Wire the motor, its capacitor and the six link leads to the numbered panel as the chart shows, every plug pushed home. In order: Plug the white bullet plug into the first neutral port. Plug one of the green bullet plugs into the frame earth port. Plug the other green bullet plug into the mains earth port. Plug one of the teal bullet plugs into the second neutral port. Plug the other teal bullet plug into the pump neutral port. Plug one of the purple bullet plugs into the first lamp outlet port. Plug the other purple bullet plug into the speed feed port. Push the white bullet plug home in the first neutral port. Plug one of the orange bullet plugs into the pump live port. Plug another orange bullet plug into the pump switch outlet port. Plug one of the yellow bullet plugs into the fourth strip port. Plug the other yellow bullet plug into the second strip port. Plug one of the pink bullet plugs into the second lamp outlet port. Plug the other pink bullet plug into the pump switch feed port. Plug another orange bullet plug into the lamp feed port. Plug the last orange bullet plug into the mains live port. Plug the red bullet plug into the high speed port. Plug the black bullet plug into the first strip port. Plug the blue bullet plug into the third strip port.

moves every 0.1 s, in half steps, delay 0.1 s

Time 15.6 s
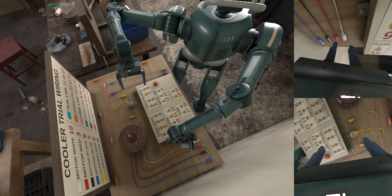C565 R470657338506595468402500481110e447614426 L553696271557582497505500600033e584628307

L516550499502498498500e498526502
L516550499
L512534500
L510524500
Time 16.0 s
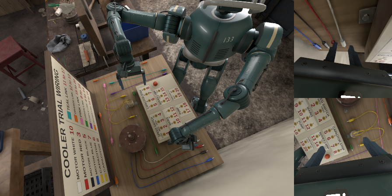C565 R470657338506595468402500481110e447614426 L556705271558581498504499600033e584632308

L506518499e508516497
L502508500e506514497
hold
hold
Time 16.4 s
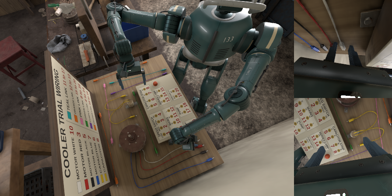C565 R470656338506595468402500481110e447614426 L557707271558581498504499600033e585635307

hold
L500502500500500500468
hold
hold
hold
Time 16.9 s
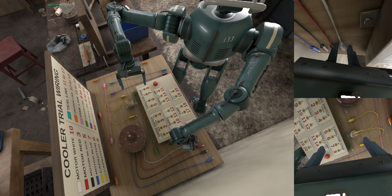C565 R470657338506595468402500481110e447613426 L557707271558581498504499600021e585635307

hold
hold
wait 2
L493470507505502505500
L482440515512506512500
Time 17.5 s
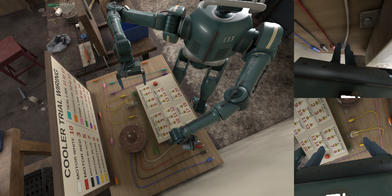C565 R470657338506595468402500481110e447613426 L557708271558581498504499600013e585635307

L472434523527512528500
L467450530540518542500
L465460531546522551500e560474469
L465468531544524555500e562486473
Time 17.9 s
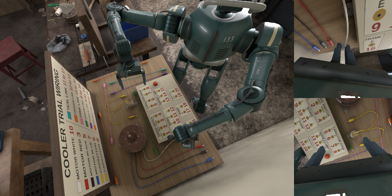C565 R470657338506595468402500481110e447613426 L551696276541591509515483597013e594626302

L465470531543526559500e566502474
L467474530539526560500e565518478
L467474530538524562500e562526483
L465474531534524565500
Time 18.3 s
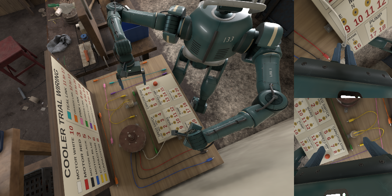C565 R470656338506595468402500481110e447614426 L543689283504594534544468584013e608626296

L463476533530522568500
L462476535526520566500
L456478538524518567500
L454486541519514562500e521552504
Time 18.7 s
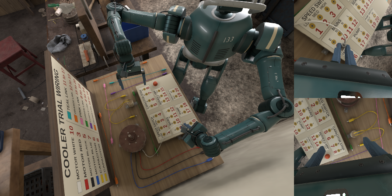C565 R470657338506595468402500481110e447614426 L535683289468577555571481568013e619635295

L462516535511508541500e505546507
L472540525505504515500
L484534513
L494512503500500500500
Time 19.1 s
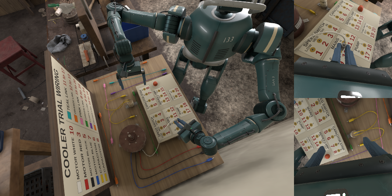C565 R470657338506595468402500481110e447614426 L527686297451559564579498562013e620646296

hold
L502500500
hold
L500502500
L502510500500500502500
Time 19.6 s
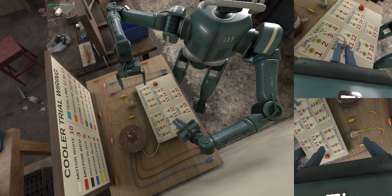C565 R470657338506595468402500481110e447614426 L526687297451559564579498562013e619647296

L502516500501502504500
L502516500
L500512500
L500510500
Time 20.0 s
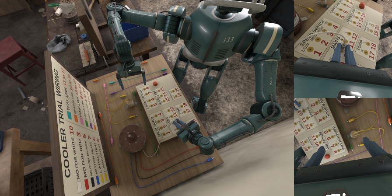C565 R470657338506595468402500481110e447614426 L527690297451558565579499561013e619648297

L500510500
L500514500500500500500
L500520500
L500524500
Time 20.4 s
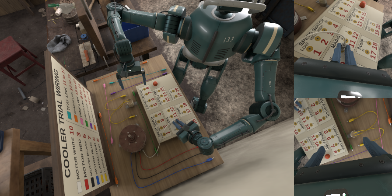C565 R470656338506595468402500481110e447614426 L527692297450558565579500561013e619650297

L500524500
L500526500
L500526500
hold
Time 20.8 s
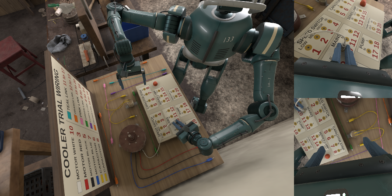C565 R470656338506595468402500481110e447614426 L527694297450557565579500561013e618651298

L500518500
L500512500
L500504500
L500502500
hold
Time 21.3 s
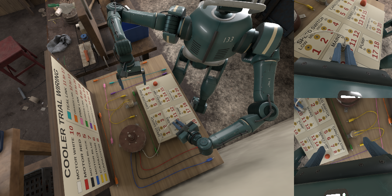C565 R470657338506595468402500481110e447614426 L527694297450558565579500561013e618651298

hold
R500500500500500500460 L500502500500500500513
R500500500500500500460
R500500500500500500460
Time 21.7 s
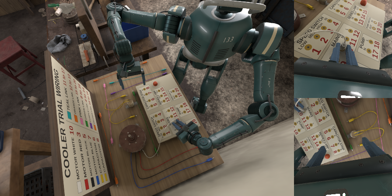C565 R470657338506595468402500481100e447614426 L527694297450558565579499561022e618651298

R500500500500500500460
R500500500500500500460
R500500500500500500460
R500500500500500500467
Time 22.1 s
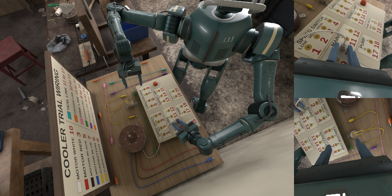C565 R470656338506595468402500481064e447614426 L527694297450558565579500561026e618651298

hold
hold
hold
hold
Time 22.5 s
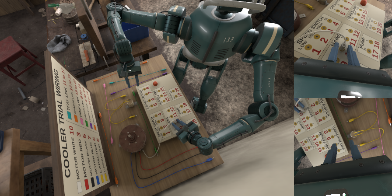C565 R470656338506595468402500481036e447614426 L527694297450558565579500561026e618651298

hold
R507506481500498502500 L507482493
R521516446499492504500 L518454476500498498500e516468489
R530522419496476511500 L528426465497494494500e530450485
R531524411494452521500 L534410463494488489500e538440483
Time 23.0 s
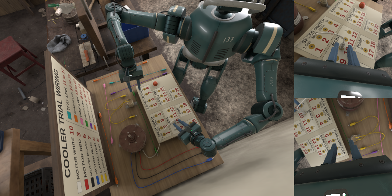C565 R473659330506595468403498476036e447611421 L529687294450559564578499562026e620648297

R530524415491434528500 L542400472491480483500e556434486
R529522422490428532500 L555400476488474480500e569428490
R526520430488426537500 L571410479488468478500e587426499
R525518435489424539500 L591426484488464478500e601436510
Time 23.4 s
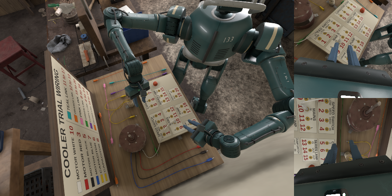C565 R479664313502593464428476435036e449605403 L540666288449569551567495574026e632634294

R523518437491426538500 L605446487486462480500e612446523
R521520437493426540500 L616464488487462482500
R520520442493428542500e521496446 L620478487487462486500
R520520444495428541500e523496447 L620490489488464488500
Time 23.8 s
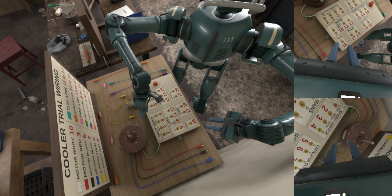C565 R484668299497591458482458411036e453605390 L563655285448581528542495591026e656622299

R520520444495430541500e525500447 L618498491490470492500
R520524444498432543500e525502449 L612504490493478495500
R520526442498430545500e529504446 L602506490495488497500
R520528442498432545500e531506448 L586508493
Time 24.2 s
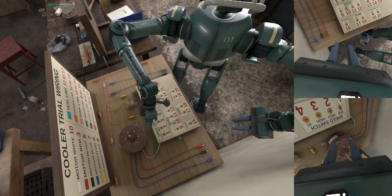C565 R489673287492588452543460419036e459605378 L588655284448585511521500598026e678622313

R522532439500432545500e537510445 L560508495502500498500
R523536437500434547500 L528506499
R525544433500438547500
R526558428502442544500
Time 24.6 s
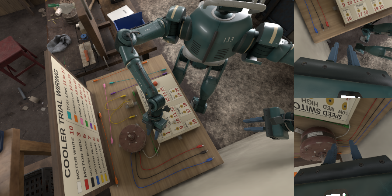C565 R494680273488584447586482453036e467607366 L599656283449585511521500598026e686623320

R523568437502458532500
R516572454500480514500
R508556474498496502500e526536473
R502528489
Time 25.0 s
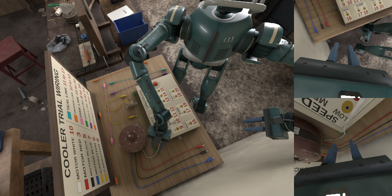C565 R498695261486582445597501476036e477617354 L599656283449585511521500598026e686623320

hold
hold
hold
R493526497
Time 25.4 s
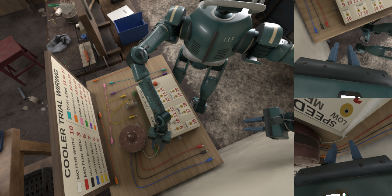C565 R499697261486582444597500476036e479618352 L599656283449585511521500598026e686623320

R489550494
R490550492
R494534489
R497524492
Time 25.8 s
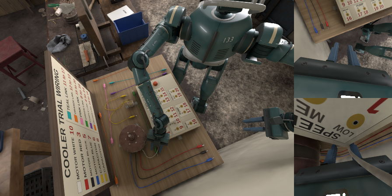C565 R497705259486582444597500476036e480624351 L598656283449585511521500598026e686623320

R499516494
hold
R500504498
hold
hold
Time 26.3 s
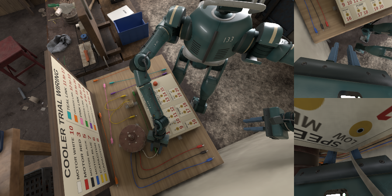C565 R496708258486582444597500475036e481627350 L599656284449585511521500598026e686623320

R500504498500500500464
hold
hold
R498504500
hold
